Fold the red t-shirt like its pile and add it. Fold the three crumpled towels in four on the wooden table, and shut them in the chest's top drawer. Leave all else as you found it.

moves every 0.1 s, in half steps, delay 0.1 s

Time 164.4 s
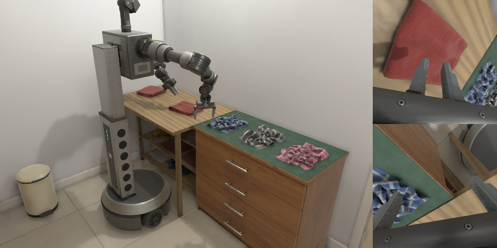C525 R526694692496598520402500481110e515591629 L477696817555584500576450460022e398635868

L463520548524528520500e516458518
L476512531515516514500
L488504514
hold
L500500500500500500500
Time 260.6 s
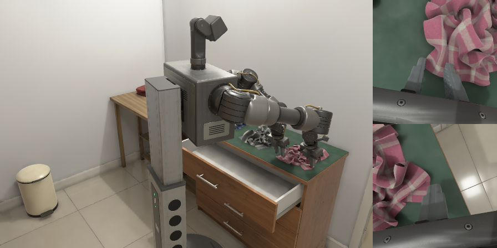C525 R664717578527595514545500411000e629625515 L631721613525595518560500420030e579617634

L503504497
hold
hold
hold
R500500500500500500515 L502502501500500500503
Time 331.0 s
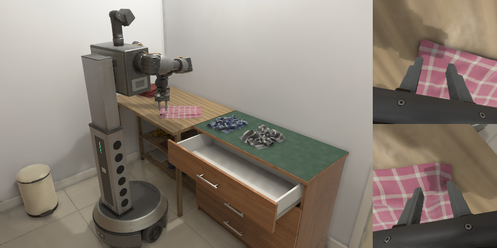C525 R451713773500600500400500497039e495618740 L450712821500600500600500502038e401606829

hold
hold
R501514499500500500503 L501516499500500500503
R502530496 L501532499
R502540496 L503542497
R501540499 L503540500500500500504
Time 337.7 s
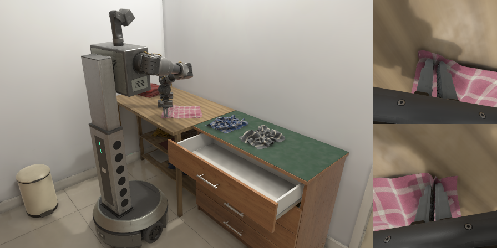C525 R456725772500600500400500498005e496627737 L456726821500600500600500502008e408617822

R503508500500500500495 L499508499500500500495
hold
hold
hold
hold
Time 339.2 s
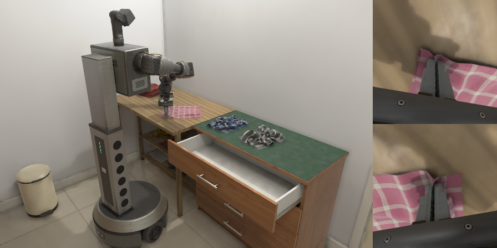C525 R457722773500600500400500498003e498625737 L456722821500600500600500502002e408615823

R504470499 L506470500
R503482500 L503482500
hold
R500500500
L500500500
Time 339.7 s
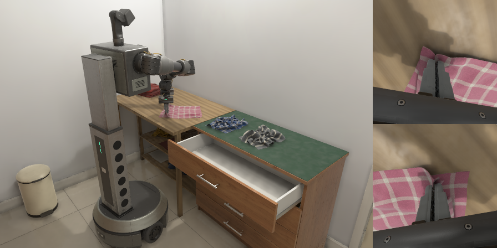C525 R458717772500600500400500498003e499622737 L457717821500600500600500502002e407611824

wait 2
R497510500 L497510500
R494518503 L493520501
R493524501 L490524501
R493522501 L490524501
R492524500 L492524500
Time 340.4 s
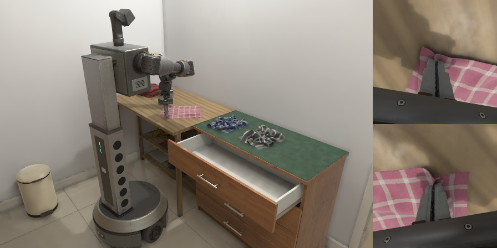C525 R457720773500600500400500498003e498624737 L456720821500600500600500502002e407613824

R493522501 L493522498501502499500
R496514501
L497506500
hold
hold
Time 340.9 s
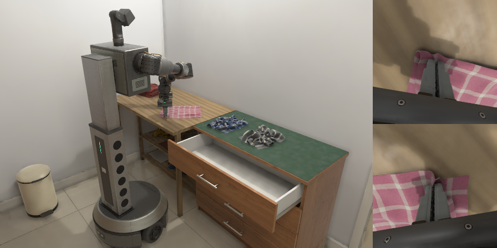C525 R456724773500600500400500498003e496627737 L455724821500600500600500501002e406616824

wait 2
R497500500499500499510
R492500500497500500521
R487500501
R484500501500500500526
R484500501
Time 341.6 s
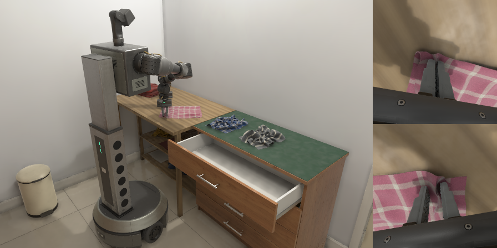C525 R455724773500600499400500498024e495627738 L455724821500600500600500501002e406616824

R484500501500500500507
R487500501
R490500501
hold
hold
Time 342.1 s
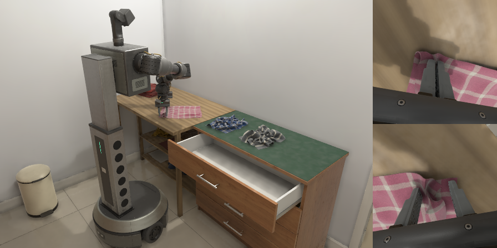C525 R451724773500600499400500498044e492628739 L455724821500600500600500501002e406616823

hold
R501502499
hold
R501504499501500501500
R501504501503500500500
R501504501e501494501
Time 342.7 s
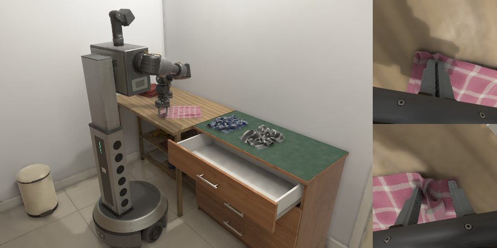C525 R451725773500600500400500498044e493628739 L455724821500600500600500501002e406616823

hold
hold
hold
hold
R500502500
R500504500
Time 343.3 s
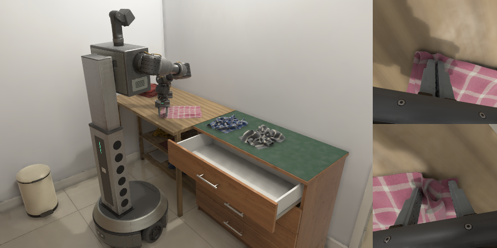C525 R451725773500600500400500498044e493627739 L455724821500600500600500501002e406616824

R499506499
R500506500
hold
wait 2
R501504499499500501494
R504504499
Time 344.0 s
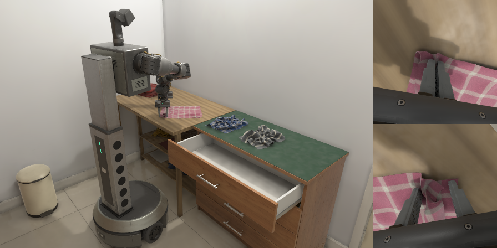C525 R451726773501600500400501498044e492628739 L455724821500600500600500501002e406616824

R507506499501500501490
R507504499501500501493
R507504499500500500490
R507506499
R507506499499500501495
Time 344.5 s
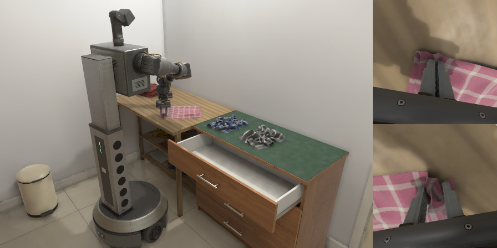C525 R453725773501600500400501498024e493628739 L455724821500600500600500501002e406616824

R510504499
R508504500501500501493
R510506499
R507506499500500500496
R510504499
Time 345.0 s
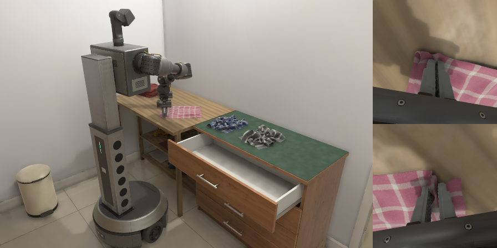C525 R454725773500600501400500498012e495627738 L455724821500600500600500501002e406616824

R507506499500500500495 L500500500
R510506499
hold
hold
R504504499
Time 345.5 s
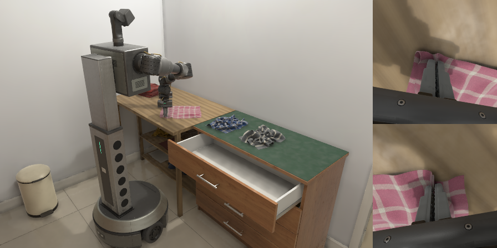C525 R456725773500600500400500498003e495627737 L454724821500600500600500501002e406616824

hold
R501506499
hold
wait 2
R500498500499500501510
R499498499499500501513
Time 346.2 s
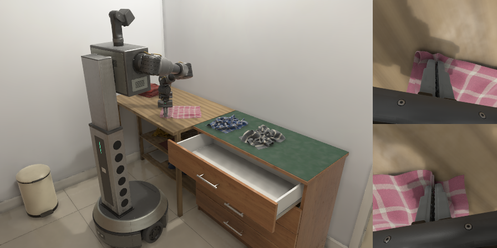C525 R456725773500600500400500498003e496627737 L454724821500600500600500501002e406616824

R496498498
R492498500499500499517
R490498501500500497500
R487500501500500497512
R485500498500500497500
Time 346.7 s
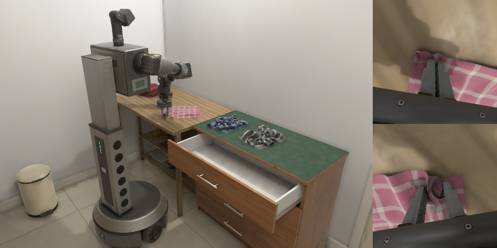C525 R455725774501600500400501498035e494627738 L454724821500600500600500501002e406616824

R483500499500500497506
R485500498500500497500
R489500499
R494500500
hold
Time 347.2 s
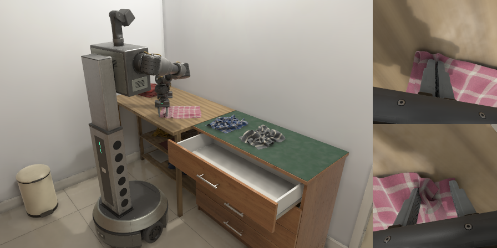C525 R451725773503600500400503498047e491628740 L454724821500600500600500501002e406616824

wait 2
R500504500
R500506500
R499506499
R500508500
R500506500
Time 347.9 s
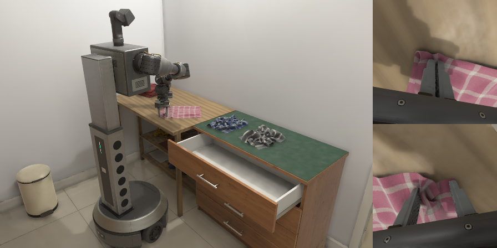C525 R451725773503600500400503498046e491628740 L454724821500600500600500501002e406616824

hold
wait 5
R501506499500500497494
R503506500
R506506500500500497490
R508506500
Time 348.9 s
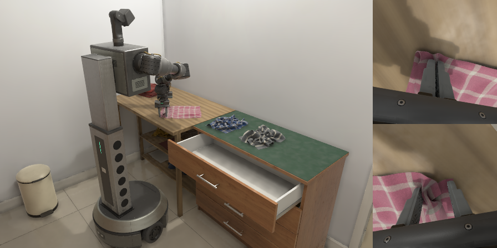C525 R451725773503600500400503498037e491628740 L454724821500600500600500501002e406616824

R510506499500500497492
R511506498
R511506498500500497494
R510506499
R510506499500500497494
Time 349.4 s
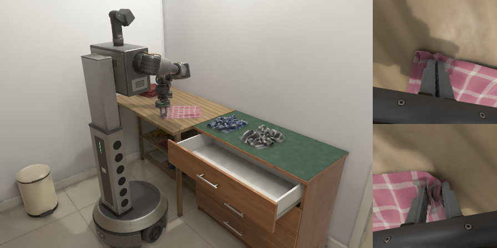C525 R453725773504600500400504498024e492628739 L454724821500600500600500501002e406616824

R511506501
R511506498499500496494
R511506498
R510506499499500499496
R511506501499500499500
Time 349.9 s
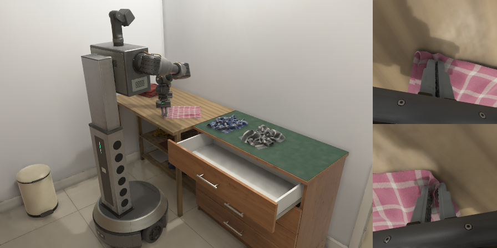C525 R454726773505600500400505498008e492628740 L454724821500600500600500501002e406616824

R510506499500500497495
R511506498
hold
hold
hold
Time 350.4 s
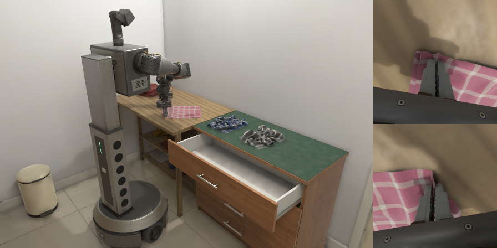C525 R456725774506600500400506498004e492627739 L454724821500600500600500501002e406616824

R504508499
hold
hold
R504506499
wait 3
R509492498500500500500 L506488500
R511476498500500503500 L511474501
R516458499498502507500 L517460501499498501500
R517446498500502508500 L518450499
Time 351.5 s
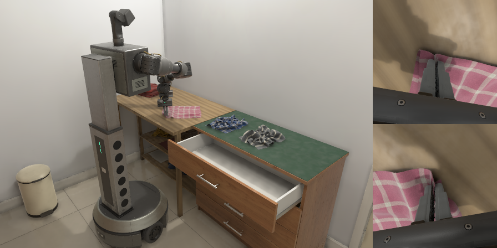C525 R457722773505600500400505498004e494626739 L456721821500600500600500501002e406615824

R520440498500500506500 L520444501
R519438497e529454493 L520442501
R518440499499500501500e521438500 L520444501
R520442501e518434499 L521444502
R523442501e520442495 L523442501
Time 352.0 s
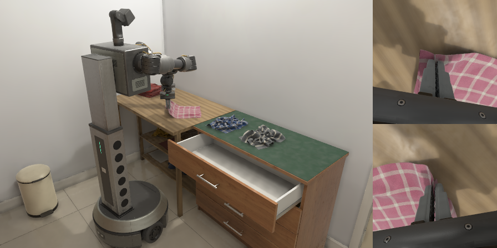C525 R462707773501600500400501498004e502615737 L461707821500600500600500502002e409606824

R521442500e519450494 L523440501
R517454498e516458491 L518452499
R513466499e510462493 L514466501
R506484500 L506484500
hold
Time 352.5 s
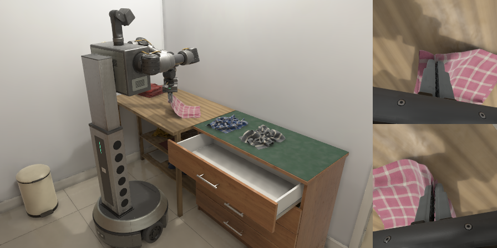C525 R467696773501600500400501498004e506602736 L466695821500600500600500502002e411597822

hold
R500500500 L500500500
hold
hold
hold
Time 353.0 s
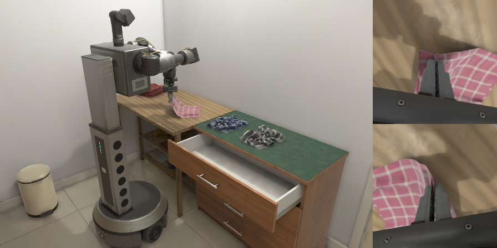C525 R467695773501600499400501498004e506601736 L466695821500600500600500502002e411597822

hold
R506482503 L510482502
R513460505501500501500e506458495 L520462504e507490496
R518440505e509432492 L528440504e515460487
R520432504e510432488 L527434500
R520428501e511440485 L526428498
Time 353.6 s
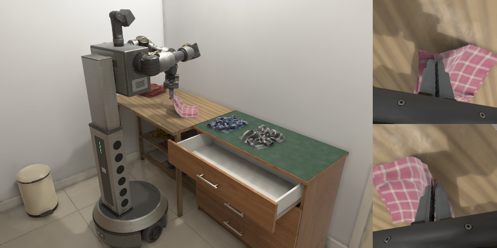C525 R470687774500600500400500498004e507594735 L470686822500600500600500502002e413594821

R520432498499498501500e511446482 L519434494
R520432498e507432480 L514434498
R519436494501498501500e508434476 L509436498501498499500
R516438488501490501500e513444472 L497438494501490499500
R516436482500480500500e511448471 L489436488500482500500e483452502
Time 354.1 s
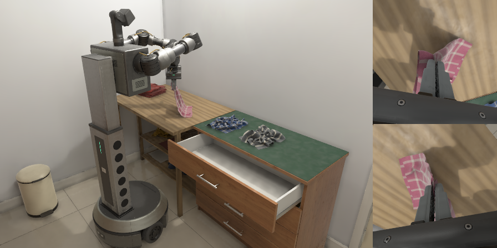C525 R475669774500600501400500497004e509577730 L474669822500600500600500503002e415582817

R517434477500474500500e511448468 L480434478500476500500e474438502
R515436472500472500500e513450464 L468436467500472500500e467432503
R514442468499472501500e513454464 L458442460499470501500e460442509
R510450466497472500500 L453450454499470501500e460448509
R506466471499470499500 L453464454499470501500e460456509
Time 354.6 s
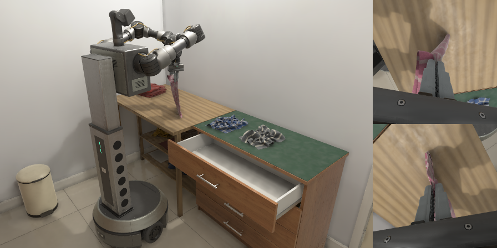C525 R479654767499600500404499474004e513565721 L467653814501600500597499526002e408567818

R503480473500470500500 L454480453499472501500e467474511
R497490476500472500500 L456492451499472501500e472490514
R494496476500474500500 L456498451500472500500e475496514
R491500473500474500500 L456500451500474500500e480494510
R490500471500474500500 L453500448499474501500e480480502
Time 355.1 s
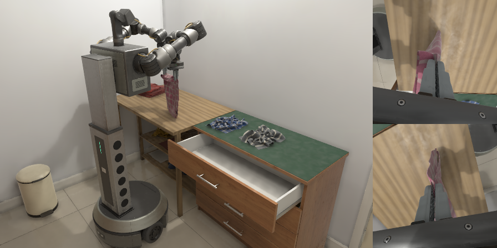C525 R478650760500600500413500451004e515559716 L455649802501600501587499549002e400561821

R487500471500474500500 L452500447499474501500e485478498
R484500468500474500500 L450500442499474501500e486486502
R483500467500474500500 L449500441499474499500e490494504
R483500469500476500500 L449502444500476500500e493494501
R484500477499480501500 L458500454499480501500
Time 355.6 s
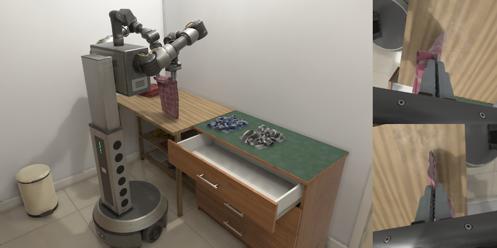C525 R475650752500600500427500432004e516558713 L442649788501600500573499568002e396557821

R488500481499486501500 L472500466499486501500
L485500481
R499500496500498500500
R500500500
hold
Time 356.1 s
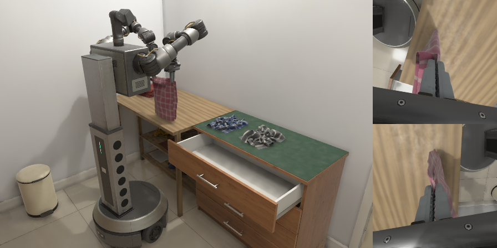C525 R473650749499600500433500426004e516557712 L437650782500600500568500574002e396557821

hold
L499500501500498500500
hold
hold
hold
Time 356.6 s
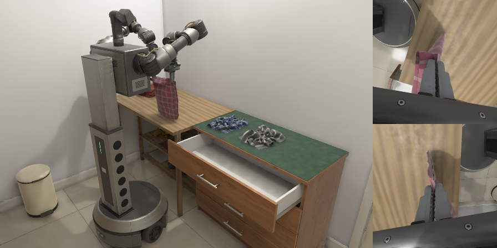C525 R473650749499600500433500426004e516557712 L437650782500600500567500574002e395557821

hold
hold
hold
hold
hold
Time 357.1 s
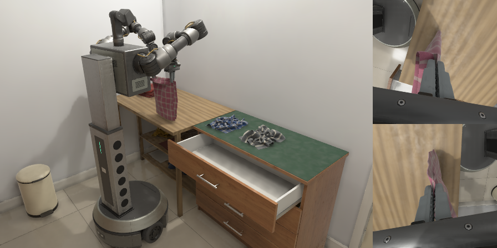C525 R473650749499600500433500426004e516557712 L437650782500600500567500574002e395557821

hold
hold
hold
hold
hold
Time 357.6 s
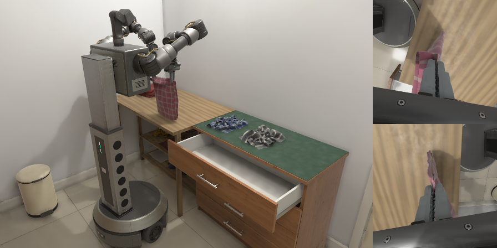C525 R473650749499600500433500426004e516557712 L437650782500600500567500574002e395557821

hold
hold
hold
hold
hold
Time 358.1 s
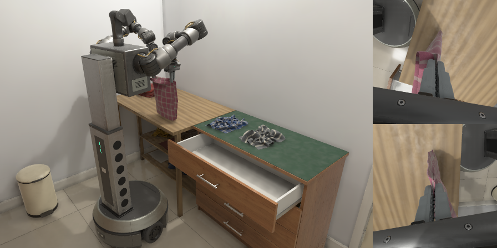C525 R473650749499600500433500426004e516557712 L437650782500600500567500574002e395557821

hold
hold
hold
hold
R508508509 L508508509
R516516521 L518516519
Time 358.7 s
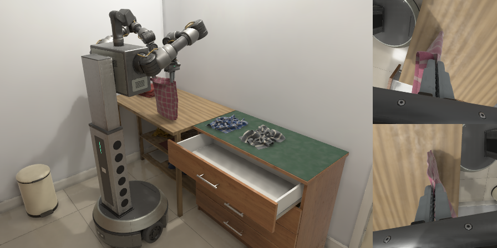C525 R473650749499600500433500426004e516557712 L437650782500600500567500574002e395557821

R527526532 L528526531
R534532540501500499500 L532532538
R535536541 L535536541
R532534538 L535536538
R532536535 L534538537
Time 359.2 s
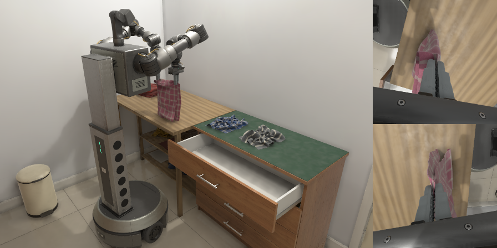C525 R480657758500600500433500426004e517564715 L445657791500600500567500574002e398563823

R532538535 L532538535e518524499
R534540537 L532540535
R532540535 L532540535
R532542535 L530542535
R530542535 L531542537
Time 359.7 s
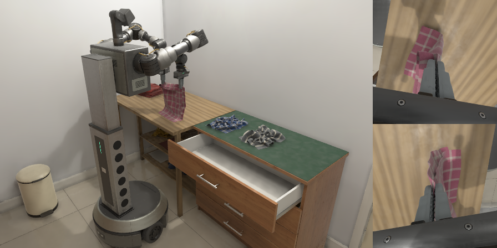C525 R489668767500600500433500426004e518572719 L453668800500600500567500574002e402571824

R531542534e491526519 L530542535
R531542534 L531542534
R531540534 L531542534
R531542534 L531542534
R531542534 L531542534
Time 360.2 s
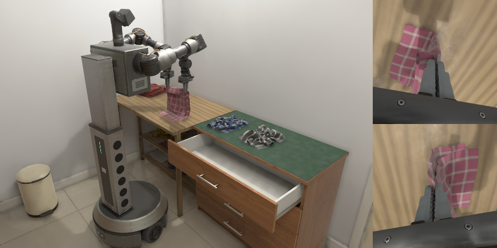C525 R497678776500600500433500426004e516580724 L461679809500600500567500574002e407580823

R531542534 L531542534
R531542534 L531542534
R531542534 L531542534
R531544534 L530544535
R531540534 L530542533
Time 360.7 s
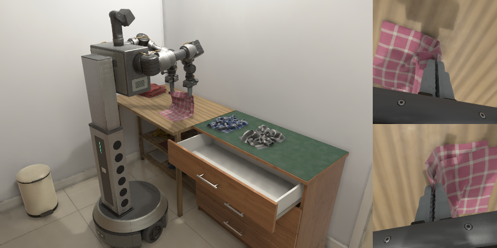C525 R505690785500600500433500426004e512590730 L469690818500600499567500574002e414590819

R524532527 L524532527
R516522518 L516522518
R508510509 L508510509
hold
hold
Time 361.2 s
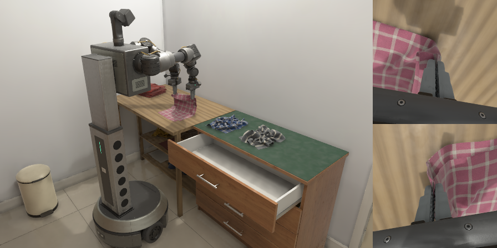C525 R510696791500600500433500426004e507597735 L474696823500600500567500574002e419597815

hold
R500500500
hold
R500500500 L500500500501500501500
R508504509503500497500 L503502503503500500500
R518508516507500493500 L506506503503500497500
R523512522509500492500 L507508505504500496500e501498499
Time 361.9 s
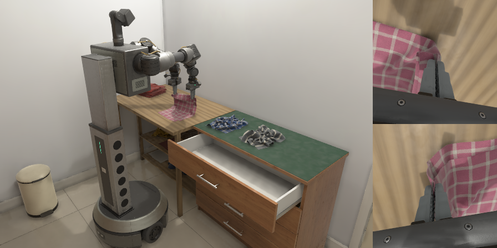C525 R510696791501600501433501426004e507598735 L474696823500600501567499574002e419597814

R524510524510500491500 L507508507506500495500
R523510522510500491500e503518500 L508506506506500495500
R522510521510500491500 L505508506504500496500
R516508515
L501502501
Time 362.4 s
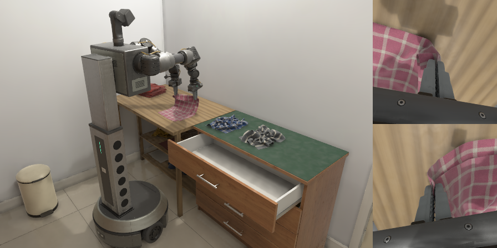C525 R516699797508599509433512427004e506602735 L476699824504600505567494574002e419598815

hold
hold
hold
hold
R489498488497498500500 L492500491500498500500
R477500475494496503500 L484500482499496501500
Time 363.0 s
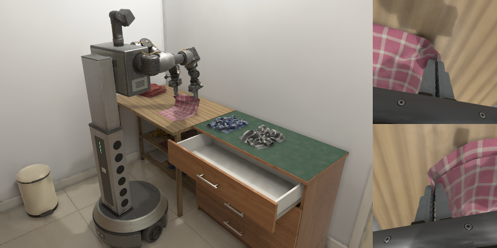C525 R517700798509599510433514427004e506602736 L476699825504600505567493574002e419598815

R465500462493496507500 L476500473497496503500
R458500454491496508500 L470502467496496504500
R458500451490494509500 L468504465494494505500
R457502453490494509500 L468506465494494505500
R458506454491498505500 L468510465496498504500
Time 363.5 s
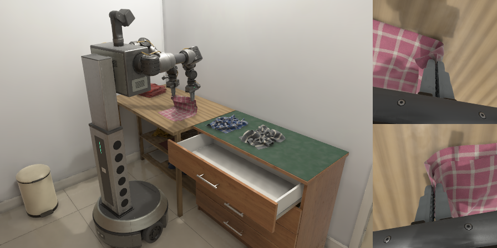C525 R508700788504600504436506424004e510600732 L470699818502600502564497576002e416598818

R457512456494502503500 L468516465499502501500
R460520456497504503500e515504487 L466520463499504501500
R462526456499504501500e515514487 L468526465499504501500
R465530459500504500500e513520485 L471530465500506500500
R465534462500504500500e509524489 L470534467500506500500
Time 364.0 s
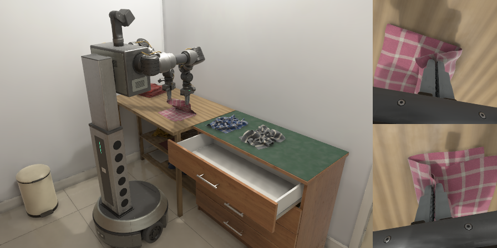C525 R498704777501600500435501424004e514601728 L462704809500600500565500576002e412600821

R466536463499504501500e505524493 L470536470500504500500
R466540466499504501500 L472540472500504500500
R469542469500504500500 L473542473500504500500
R472542472500504500500 L474542475
R478536476 L480536481500502500500
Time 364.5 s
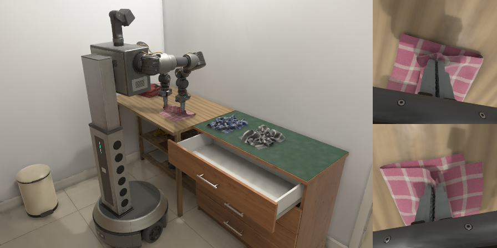C525 R489713768501600500432500427004e516608726 L454713801500600501568500573002e411606822

R485526484501502501500 L488526487500502500500
R492514491 L493514493500502500500
L497504497
hold
hold
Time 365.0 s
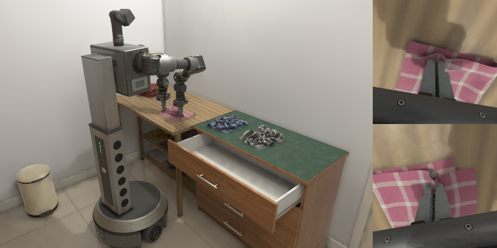C525 R486719764500600500430500428004e516613725 L451719798500600501570500572002e410611822

hold
R490498492 L492498494
R484498485 L484498485
R481498482 L481498482
R484500485 L484500485
R492508494499502499500 L493508495500502500500
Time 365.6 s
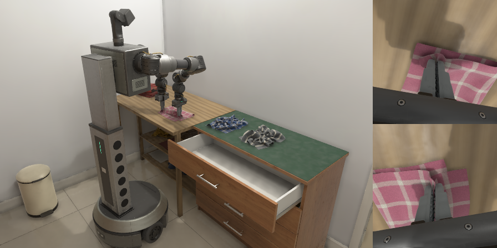C525 R483719762500600500430500428004e516613725 L448719795500600501570499572002e409611822

R501516504500502497500 L504516504501502499500
R509522510503502497500 L511522512503502497500
R512522513504502496500 L513524515503502494500
R511518509504502496500 L512518513503502494500
R508514506504502496500 L508512509504502496500
